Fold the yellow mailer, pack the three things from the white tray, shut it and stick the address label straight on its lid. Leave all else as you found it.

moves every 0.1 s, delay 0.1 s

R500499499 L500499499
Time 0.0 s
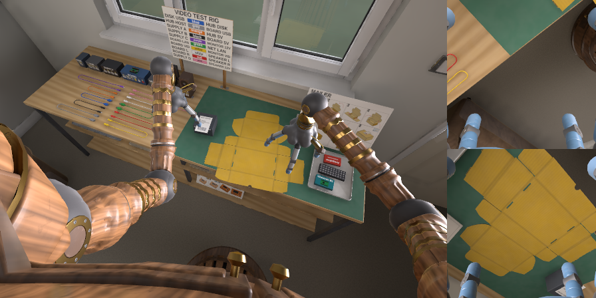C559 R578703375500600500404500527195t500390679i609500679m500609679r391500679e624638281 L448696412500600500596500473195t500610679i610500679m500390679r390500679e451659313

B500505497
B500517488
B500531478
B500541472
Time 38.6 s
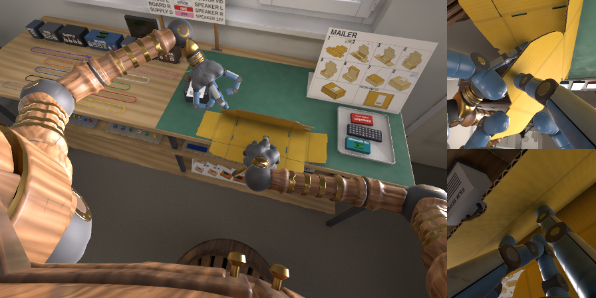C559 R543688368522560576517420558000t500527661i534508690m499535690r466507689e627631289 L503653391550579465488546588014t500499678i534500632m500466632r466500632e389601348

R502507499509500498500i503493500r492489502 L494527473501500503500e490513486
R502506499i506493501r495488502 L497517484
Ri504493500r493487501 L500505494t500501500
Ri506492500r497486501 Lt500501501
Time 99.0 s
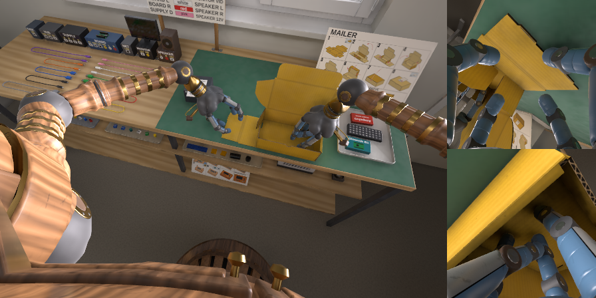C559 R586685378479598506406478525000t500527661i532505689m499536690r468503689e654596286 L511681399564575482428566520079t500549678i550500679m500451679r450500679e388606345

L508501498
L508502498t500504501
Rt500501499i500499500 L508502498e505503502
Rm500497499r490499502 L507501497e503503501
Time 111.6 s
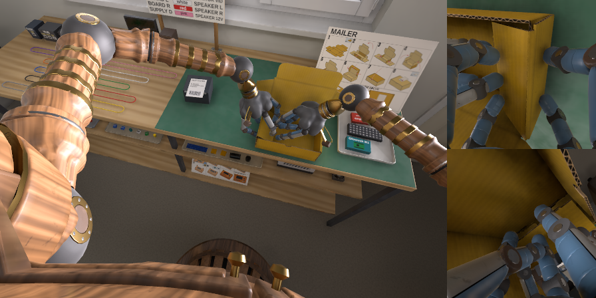C559 R564679383444582516421442522000t500529659i533505690m499537690r476504688e649612279 L545678388541591488419530450080t500550679i550500679m499450678r450500678e423573370

R478510505m500497500 L498487499496500486500m501500500
R478505505m500497500e489501515 L501488498497500487500i498500500m501501500r502499500e479525489
R481502504t500501499m500497500 L504492498498500491500t500496499i493500498m500506498r508498498e489520492
R483502503t500500499 L509494496498500494500t500493499i492500498m500507498r510496498e498515496
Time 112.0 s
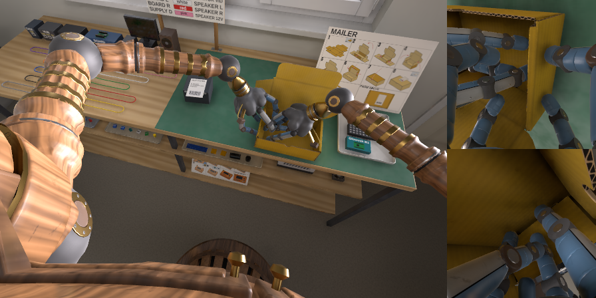C559 R555684386444582516422442522000t500528661i533505690m499532689r476504688e645615283 L544673388556582484425541448082t500553679i549500679m500451678r447504679e412581365

R487502502t500499500m500501500 L510497495e503509499
R489501501t500503496m499504500 L510498495499500497500e505507500
R490502500t500503497m499506500 L510498494i499500500m500501500e506508500
R490504500t500502497m499505500 L510498494
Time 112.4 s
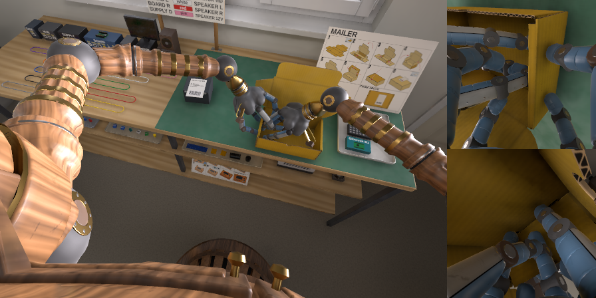C559 R552684387444582516422442522000t500525662i533505690m500527688r476504688e643615285 L545672389559579484427543448078t500555679i542500677m500457677r446507679e411583364

R491507499m499506501
R492511499t500500499m498510502
R492513499t500501498 L508497495
R491512500t500500499m498512503
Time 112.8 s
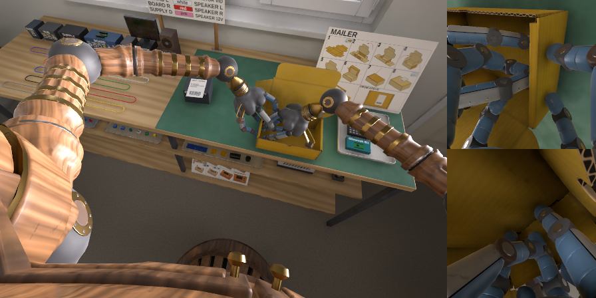C559 R552686387444581516422441522000t500525660i533505690m500527686r476504688e643616284 L545673388558580484426543448078t500556680i542500677m500458677r445509679e411584365

Rm498513504r492499501
Rt500499500i500496500m498510503r490497502
R491509499t500501499i501494500m498514504r489496502
Rt500500501i502493500m498510503r488495502
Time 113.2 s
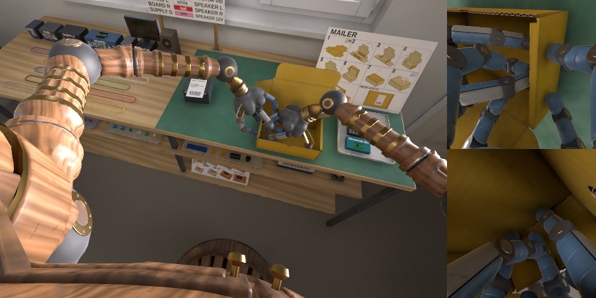C559 R552687387443581516423441522000t500525660i532510690m500527686r476506688e642617285 L545673389558579484426543448078t500555680i542500677m500458677r445509679e411584365

R493509499t500501499i501492500m498511503r487495501 L506496495r512493498
R496509498t500499500m498507502r486494501 L500493497499500496500t500492498i503500501m500497501r509493498
R499509497t500500499i500491500m497508502r485493501 L495488499498500495500t500496499i508500502m500493502r505493499
R500508497t500500501i499490500m498504501r489491501 L493481501497500493500t500499500i510500502m500491502r501493500
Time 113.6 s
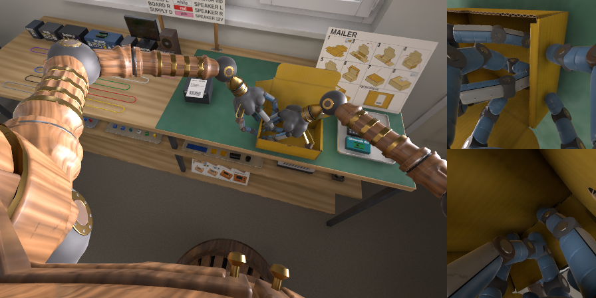C559 R552687387443580517423441522000t500525659i533510689m499527686r473508688e642618284 L545672389560579483427544448076t500553679i542500677m500457677r447507679e410584364

R501508498t500501500i499489500m499505502r489491502 L493477501497500491500t500502500i508500501
Rt500500501i501488501m500500501r491490502 L497478500497500491500r499496500e487513491
Rt500500499i501487501m500501501r489489503 L504483498498500493500t500501500m500498500r499499500
R501507499t500500499i501486501m500497499r491488503 L511492497498500494500
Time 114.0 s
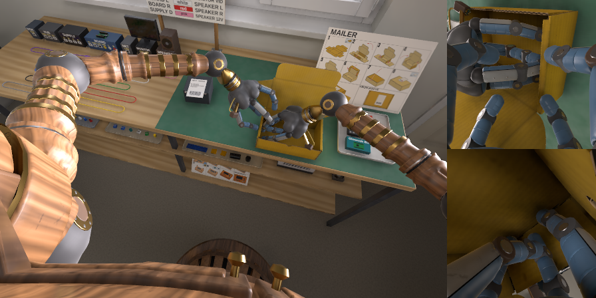C559 R553687387443580517423440522000t500525660i531511688m498528686r469509686e643618284 L543662389568571481432550446083t500552679i551500679m500449679r448500679e403589360

Rt500500499i501485501m501496499r489487503 L513499496
Rt500501499i500484501m501495499r492486503 L508501497499500498500
Rt500501500i501484501m501495498r490485504
Ri502483501m501494498r492484504
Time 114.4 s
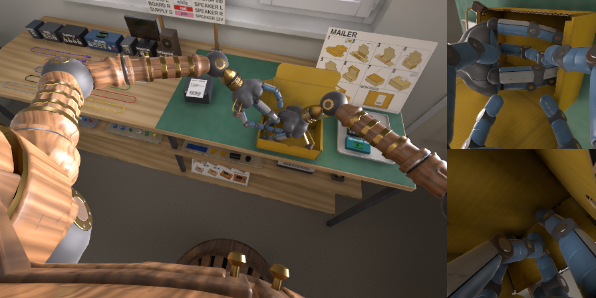C559 R552687387443580517423440522000t500524660i530510689m498527686r469508687e642618284 L547660388572566479435553445085t500552679i552500679m500448679r448500679e404593360

Rt500501500i502482501m501502500r491483503
Rt500501499i503481501m501508501r492483502 L500502499
Rm501509501r493482502 L501509499500498500500
Rt500499500i504480501m501508502 L502515499500497500500
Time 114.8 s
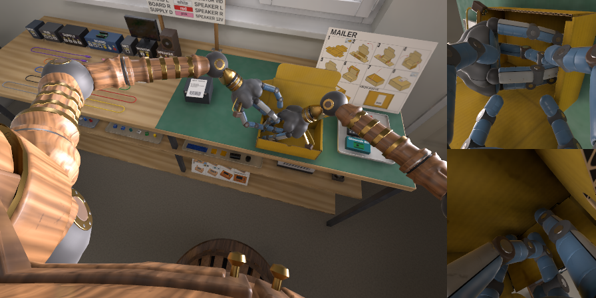C559 R552687387443580517423440522000t500525660i530509689m498527686r471507688e643618284 L547661388572566479436553445085t500552679i552500679m500448679r448500679e404593360

Rt500500499m501511503r493481502 L501514499e503507499
Rt500499501i504479500m501508503r489480502 L500515499501499500500e502506499
Rt500501500i507479501m501511503r488480502 L500517500t500506502r496504501
Rt500500501i508479501m501508503r487479502 L501517500t500509503r495506502
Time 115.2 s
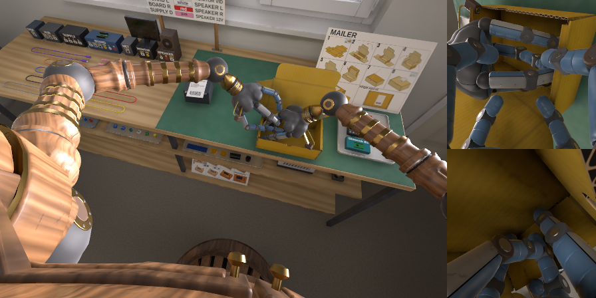C559 R553687387443580517423440522000t500525659i529507689m499528685r471506689e643618285 L548664388573566482438553443078t500546677i552500679m500448679r452495678e404594360

Rt500501500i506479500m502510503 L501515500t500512503r493506502
Rm501508502r487479502 Lt500515504r491507503
Rt500500501i507479500r486479502 Lt500517504r490508503
Rt500501500i508480500m502505502r486478502 Lt500518505r489509504
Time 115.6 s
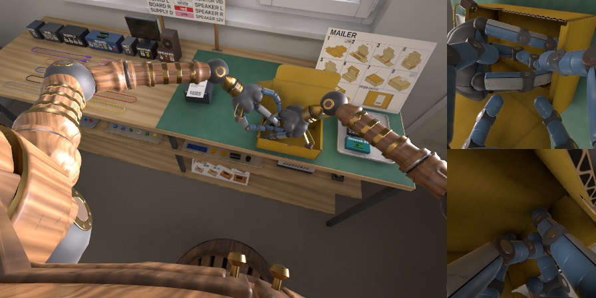C559 R553687388442580517423440521000t500525660i529506689m499528686r470506689e643618285 L548665389573567483438553442076t500543676i552500679m500448679r453493677e405594361

R503508499t500500501i509480500m502506502 L499508500501502501500t500520505r487510504
R508501499498498497500i510480500m502502501r486477502 L494490500502502508500t500521505r486510504e502493503
R517492497498497496500t500500499i511481500r486477502 L486474499503501513500t500522504r486511503e496484503
R530481492498498493500t500500499i511486500m501500500r489481501 L471469496503500510500t500515502r489509501
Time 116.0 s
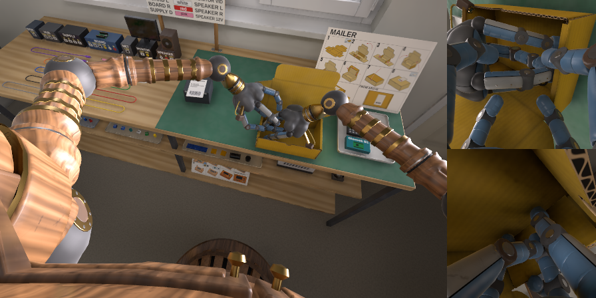C559 R553686387442580517423440521000t500526660i527503689m499530686r468504690e643617285 L548665389570569483435551443079t500547678i552500679m500448679r452497679e406591362

R538471488498499492500t500500501i511492499m500503500r492484499e521469496 L460472491t500495499r501500499
R539464488498500492500t500501500i502507500m499501500r501506500e522465495 L455479488501501501500t500488498r507495498
R539463488498500492500i501512500r510517499e520467494 L460485489t500487497r508494498
R539462489498500493500t500502499i498513501r513519499e518469494 L478493494
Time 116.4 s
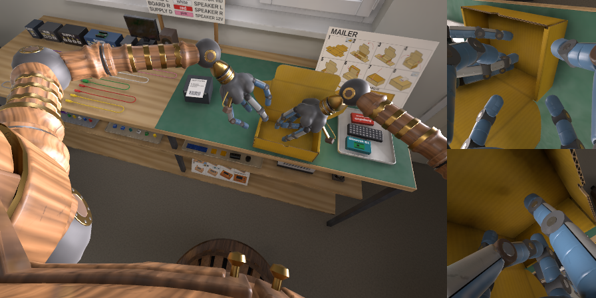C559 R566677383449585514418447521000t500525661i533485689m500532687r454482691e651606280 L534654385561578485430545445095t500562681i552500679m500448679r441505680e392583356

R540462490497501495500t500503498i499512500m500499501r511513498e516470493
R542466488494505498500t500501500i498509500m500500501e515474489 Lt500499500r501499500
R542471484492511502500t500503498e515482481
R539479480489518506500t500504497e513494475
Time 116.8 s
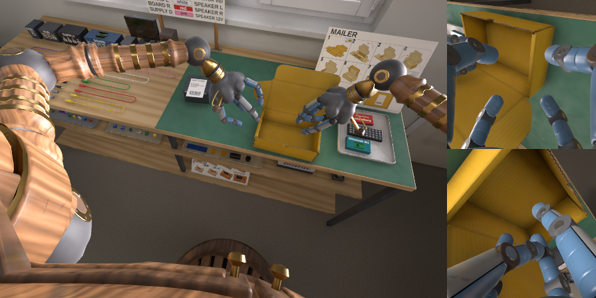C559 R586659378457589511414455526000t500527660i532503689m499533688r467503689e660594274 L526651384561578485429545445085t500553678i552500679m500448679r447500679e388582354

R535486478487523510500t500503497i500501500e511503470 L499499498
R532492478487524512500t500501500e509508468
R531495479487525512500e507509468
R529496480486525512500e505510468
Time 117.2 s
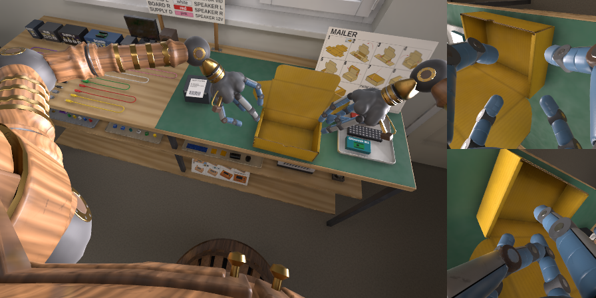C559 R601652369448585511435452559000t500529659i532505690m499534688r468503689e666593260 L526651384561578485429545445085t500552679i552500679m500448679r447500679e387582354

R525497482488521511500e503509474
R513499489494512506500e501506486
R503499496498503502500e500501499
Rm500498500
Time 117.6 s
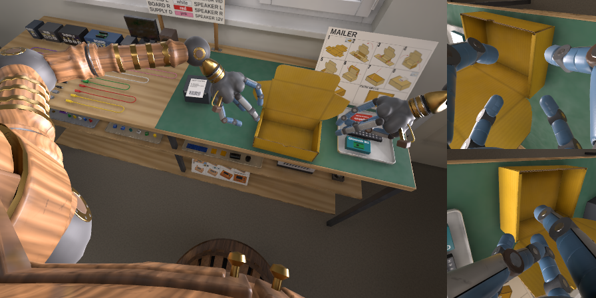C559 R611651362440579516464456582000t500529660i532505690m499534688r468503689e667597248 L525651384561578485429545445085t500552679i552500679m500448679r447500679e387582354

hold
Rt500501499
Rm500498500
L498499498
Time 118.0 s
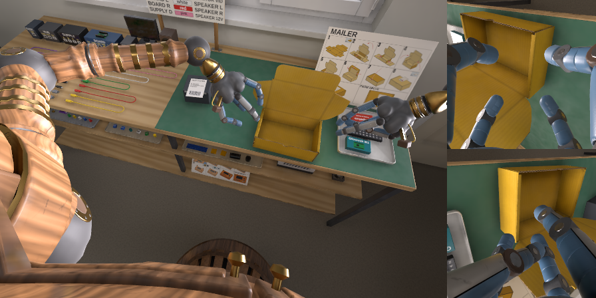C559 R611651362440578515463456582000t500529660i532505690m499535689r468503689e667596248 L526651384561578485429545445085t500552679i552500679m500448679r447500679e387582354

hold
hold
Rm500498500 L499499499
Rt500491507i507499501m500505501r493500501
Rt500458525i529498502m500527502r470499503
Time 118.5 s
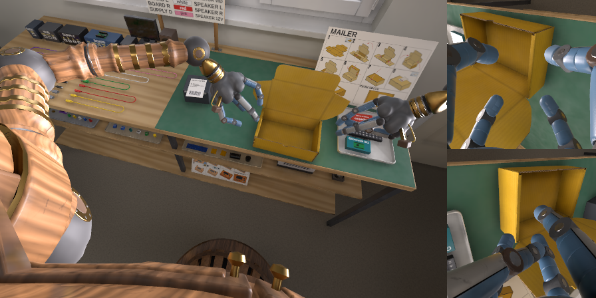C559 R611651362440578515463456582000t500529660i532505690m499535689r468503689e667596248 L525651384561578485429545445085t500552679i552500679m500448679r447500679e387582354

Rt500420531i554496498m501551498r443498498
Rt500391517i564496491m501563491r433497490
Rt500403497i546497490m501546490r452497489
Ri533498489m500532489r469498489
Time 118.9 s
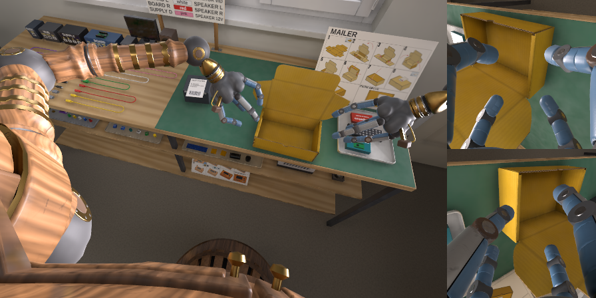C559 R611651362440578515463456582075t500473689i566503691m499568691r432502691e667596248 L525651384561578485429545445085t500552679i552500679m500448679r447500679e387582354

Rt500471490
Rr493500497
Rm500503499
hold
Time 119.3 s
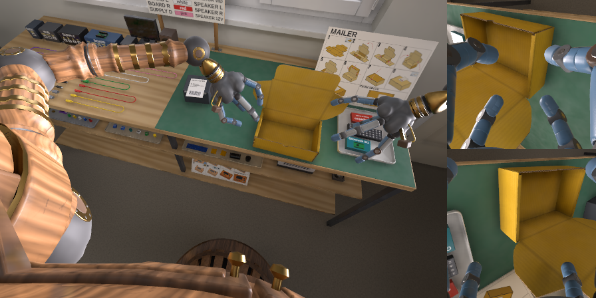C559 R611651362440578515463456582195t500391679i608500679m500609679r391500679e667596248 L525651384561578485429545445085t500552679i552500679m500448679r447500679e387582354

Rt500502500i499500500m500499500r501500500
R503501503500500498500t500511500i494500500m500493500r506500500
R509502508499500495500t500513500i488500500m500488500r511500500
R512503510498500494500t500511500i489500500m500489500r511500500
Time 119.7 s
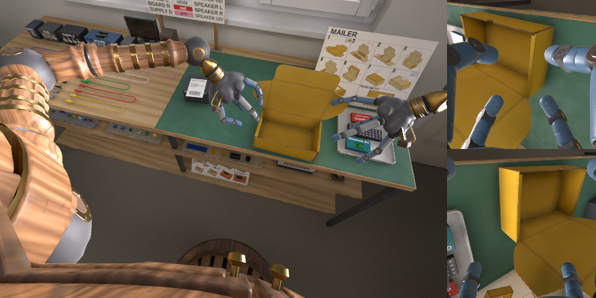C559 R612651363441579515463457582194t500394679i607500679m500607679r393500679e667596249 L525651384561578485429545445085t500552679i552500679m500448679r447500679e387582354

R513504510499501494500t500507500i489500500m500489500r510500500
R513504510499501494500t500505500i489500500m500489500r510500500
R513503510499500493500t500504500i489500500m500489500r510500500
R512503510499500493500t500505500i489500500m500489500r510500500e499487518
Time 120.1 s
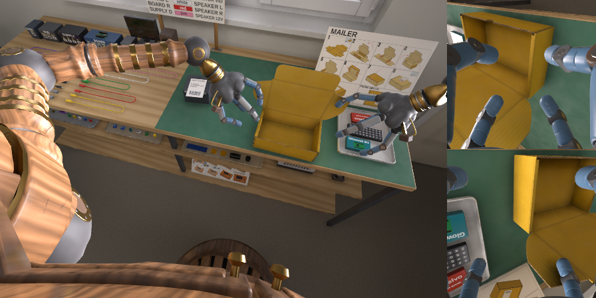C559 R618653367448584513460462583167t500406679i593500679m500593679r406500679e667592254 L525651384561578485429545445085t500552679i552500679m500448679r447500679e387582353

R512503510498500494500t500507500i489500500m500489500r510500500
R513503511499500494500t500508500i489500500m500489500r511500500
R513504510499501493500t500508500i489500500m500489500r511500500
R513503510499501493500t500508500i489500500m500489500r511500500
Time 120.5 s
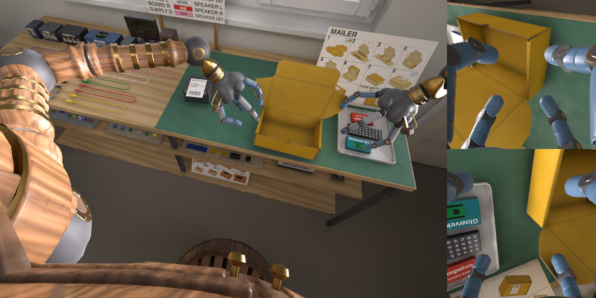C559 R624655372456589511456468584146t500414679i579500679m500579679r419500679e667587260 L525651384561578485429545445085t500552679i552500679m500448679r447500679e387582353

R513503510499500494500t500508500i488500500m500488500r511500500
R512504510499500494500t500509500i488500500m500488500r511500500
R512504510498501493500t500509500i488500500m500488500r512500500e495490519
R513503510498501493500t500509500i488500500m500488500r512500500e495489519
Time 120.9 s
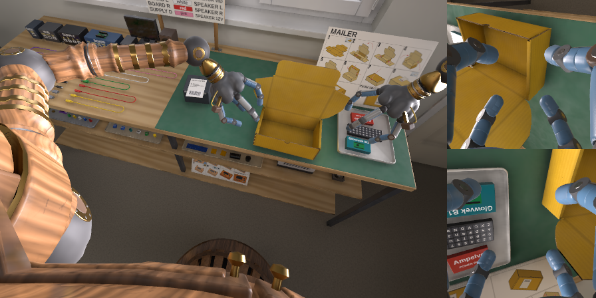C559 R631658377464593509454474585122t500424679i566500679m500566679r432500679e666584266 L525651384561578485429545445085t500552679i552500679m500448679r447500679e387582353

R512502510499500493500t500511500i489500500m500494500r512500500e494492519
R512503510499500494500t500512500i494500500m500494500r506500500e493495519
R512503510499500494500t500512500i496500500m500496500r506500500e493494518
R513504510499500493500t500504499i497500499m500497499r503500499e493494517
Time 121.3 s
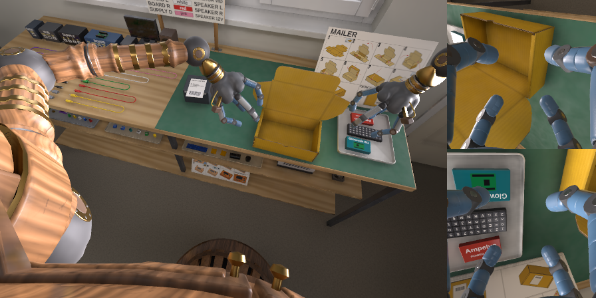C559 R637660382473596507452481585099t500437679i554500679m500556679r445500679e664580273 L525651384561578485429545445085t500552679i552500679m500448679r447500679e387582353

R513504510499500493500t500508498i486500496m500485496r516500496e492495519
R513503510499500493500t500504500i499500500m500499500r501500500e491497520
R512503510499500494500i502500501e491496518
R512504510499501494500t500501501i507500502
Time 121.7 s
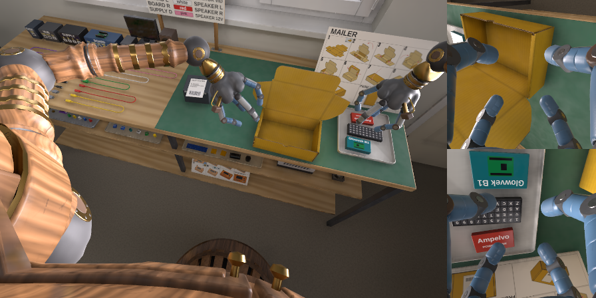C559 R643662387482598504450487586080t500446678i545500677m500546677r454500677e661578279 L525651384561578485429545445085t500552679i552500679m500448679r447500679e387582353

R513504510499501493500t500501500
R513503510499500493500r499500500
R512503510499500493500
R512503510499500493500
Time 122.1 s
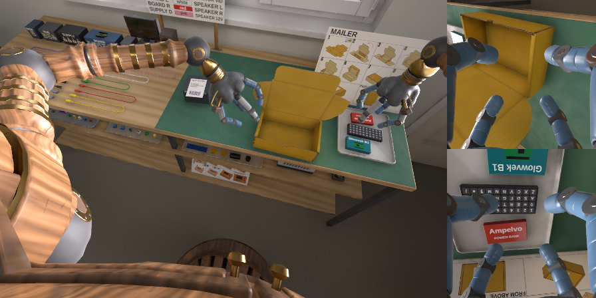C559 R650664391491600502450493586085t500447679i552500679m500552679r448500679e658576286 L525651383561578485429545445085t500552679i552500679m500448679r447500679e387582353

R512503510499500494500
R508502507499500495500
R503501502
hold
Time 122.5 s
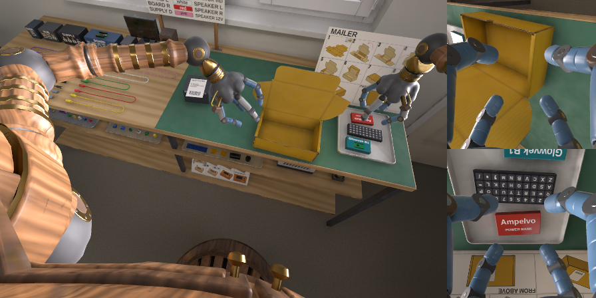C559 R655666395499600500449500586085t500448679i552500679m500552679r448500679e654575292 L525651383561578485429545445085t500552679i552500679m500448679r447500679e387582353

hold
R504516512500498500500
R509533524500496500500e468520535
R507539524500497500500e463524538
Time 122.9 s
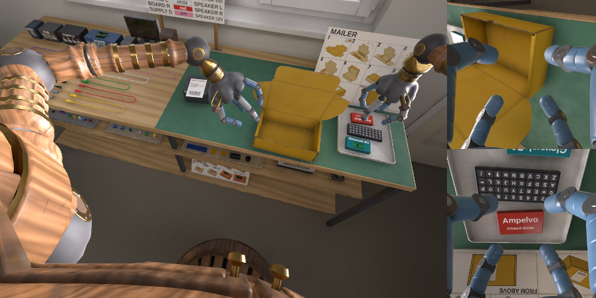C559 R657668398500600500448500586085t500448679i552500679m500552679r448500679e652577296 L525651384561578485429545445085t500552679i552500679m500448679r447500679e387582354

R506534518501498499500e466523531
R503527508e476517519
R500518501
R499509499
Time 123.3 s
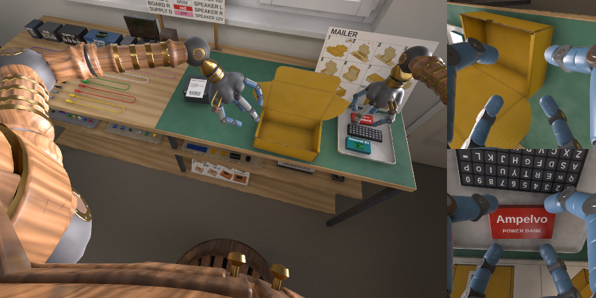C559 R659684406499600499445500584085t500448679i552500679m500552679r448500679e639586306 L525651383561578485429545445085t500552679i552500679m500448679r447500679e387582353

R499504498t500502500i497500500m500497500r503500500
R500502498t500508500i495500500m500495500r506500500
Rt500510500i495500500m500495500
Rt500505500i495500500m500495500r505500500
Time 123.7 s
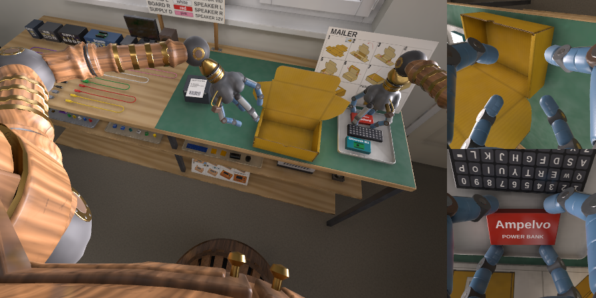C559 R660687406500600500445500584080t500450679i550500679m500550679r449500679e639587307 L525651383561578485429545445085t500552679i552500679m500448679r447500679e387582353

Rt500502499i495500499m500495499r505500499
Rt500507497i488500496m500486496r513499496
Rt500513495i481501493m500479493r521499493
Rt500514495i480501493m501479492r522499492
Ri482503493m503482493
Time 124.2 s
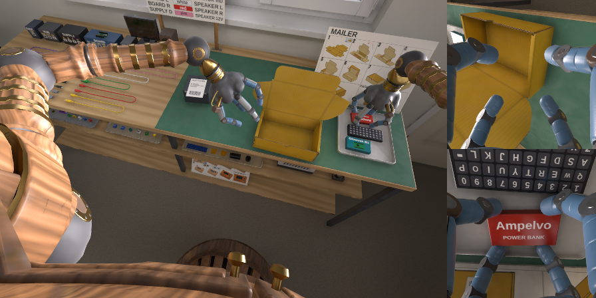C559 R660687406500600500445500584073t500454679i547499678m499546679r452501679e639587307 L525651383561578485429545445085t500552679i552500679m500448679r447500679e387582353

R498500499i483505494m505485494r520496493
Rm506485495r519495494
R498498499i484506495r519494494
R499489498
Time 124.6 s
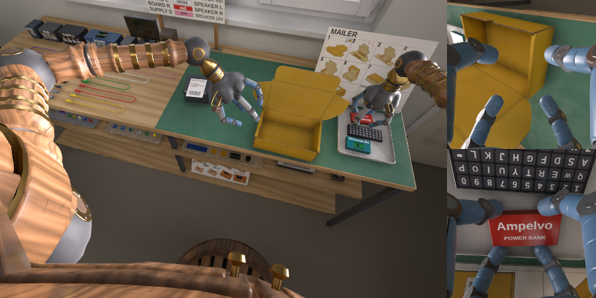C559 R660687406500600500445500584068t500455678i544497677m497543677r454503678e638587307 L525651383561578485429545445085t500552679i552500679m500448679r447500679e387582353

R498477497i484507495m507485495r519492494
R495463492
R490455487i483508494r519491493e520475485
R487453482
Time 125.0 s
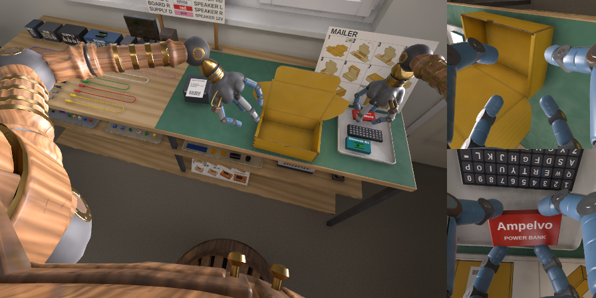C559 R658678405500600500445500584068t500455678i545497678m497543678r454503678e644583303 L525651383561578485429545445085t500552679i552500679m500448679r447500679e387582353

R482456478
R476468471499501501500i483509494m508485495r519490493
R471480464499502501500e519490475
R468492461499502502500i483510494m509485495r519488493e517493474
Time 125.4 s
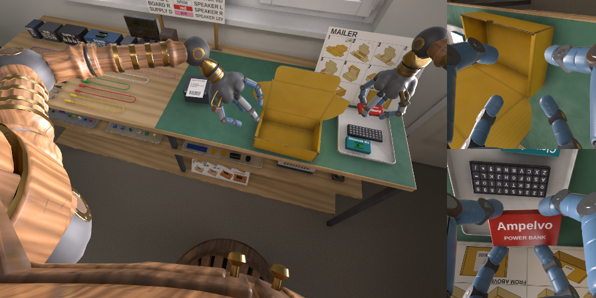C559 R651661395501600501446500584068t500455678i544497678m497543678r454502678e655572291 L525651383561578485429545445085t500552679i552500679m500448679r447500679e387582353

R466498460499502502500e514497477
R466501459499503501500e512501478
R465502459499503501500i483510494m510485494r519487493e510502480
R463501462499502501500e508503482
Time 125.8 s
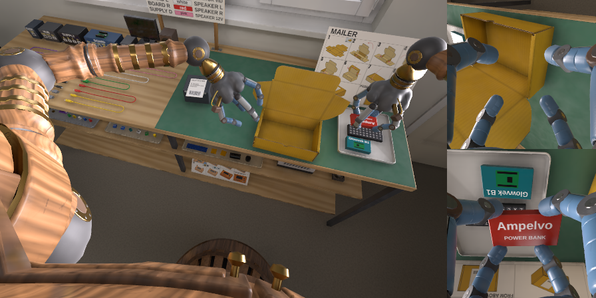C559 R638659381501600501448499586068t500455678i545498678m497543678r454502678e663569278 L525651383561578485429545445085t500552679i552500679m500448679r447500679e387582353

R460502466499502501500e504505490
R455502476i483511494m511485495e499503502
R451502487499501501500e493504515
R449501500499501501500i483512494m512485495e486506528
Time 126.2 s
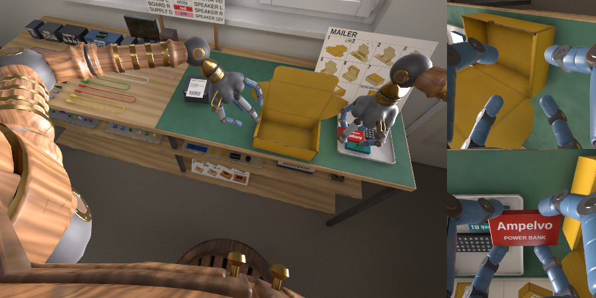C559 R619660365501600501452499588068t500455678i545498678m497543678r454502678e666570273 L525651384561578485429545445085t500552679i552500679m500448679r447500679e387582354

R449500510e481506536
R450500515e478508538
R450500516m513485494e476508538
R451500516e473505539
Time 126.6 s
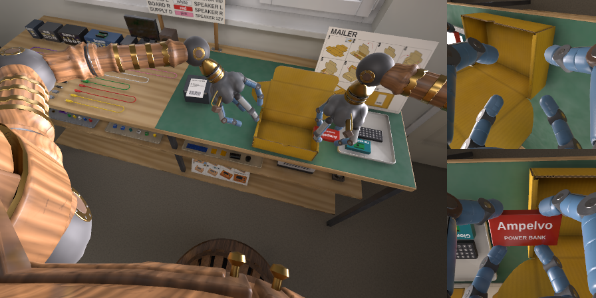C559 R597661368500600500453500588069t500455678i545498678m497543678r454502678e659572285 L525651384561578485429545445085t500552679i552500679m500448679r447500679e387582353

R451501516e472506537
R454505517i483513494m514485494e471510534
R460513516e471514530
R475523513e478517520
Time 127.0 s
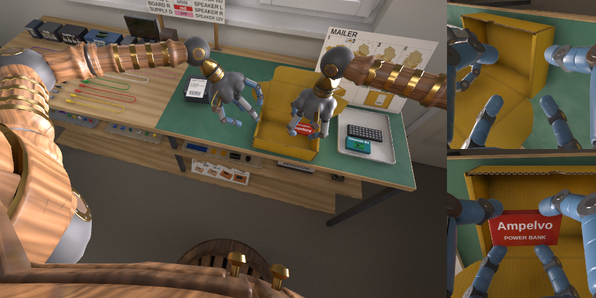C559 R576663376500600500453500588069t500455678i545498678m497543678r454502678e647574301 L525651383561578485429545445085t500552679i552500679m500448679r447500679e387582353

R490531509e485519511
R499533506e490520505
R502530504e493518502
R502525501e495516500
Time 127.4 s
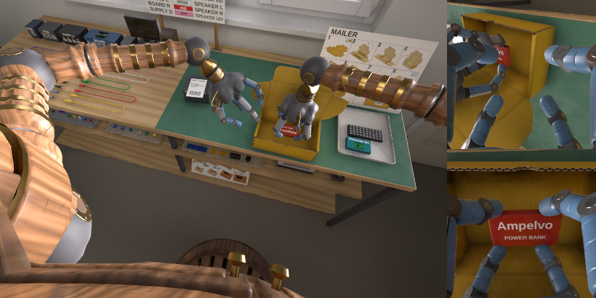C559 R569673380500600500453501588069t500455678i545498678m498543678r454502678e640582307 L525651383561578485429545445085t500552679i552500679m500448679r447500679e387582353

R501518500e496512500
R501516499e496509501
R501515499
R500508499
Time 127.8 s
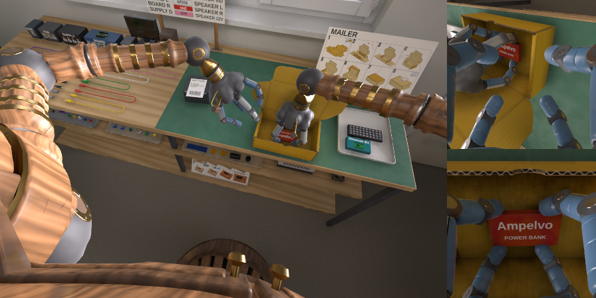C559 R569685381500600500452500588069t500455678i545498678m498543678r454502678e638587308 L525651383561578485429545445085t500552679i552500679m500448679r447500679e387582353

hold
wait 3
R501500498
hold
hold
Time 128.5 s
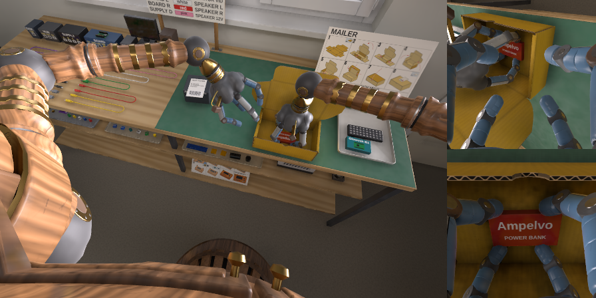C559 R569687381500600500453500588069t500455678i545498678m498543678r454502678e638588307 L525651383561578485429545445085t500552679i552500679m500448679r447500679e387582353

hold
R501500499t500506498i491504497m504492497r510496497
R501501499t500499500i499500500m500499500r501500500
Ri501500500m500501500r499500500
Rt500498500i502501500m501502500r498499500
Rt500498500i503501500m501502500r498499500
Rt500497500i503501500m501503500r497499500
Rt500492501i508503501m502509501r492498501
R501499499t500491501i509504501m503511501r490496501
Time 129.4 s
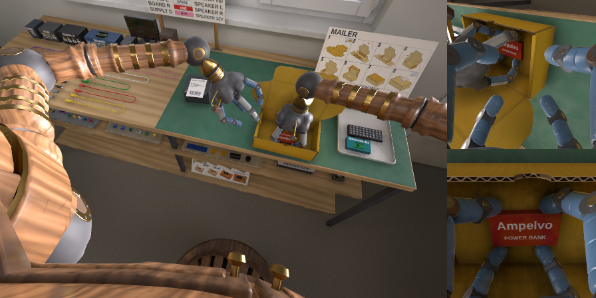C559 R569687381500600500453500588074t500452678i547497678m497546678r452503678e638588307 L525651384561578485429545445085t500552679i552500679m500448679r447500679e387582353

R500488498t500491501i510504501m504512501r490496501
R500474497m503509501r493497501
R499462495t500501500i501500500m501501500r500500501e505481501
R500456492i498499500m499497500r503501500e507476500
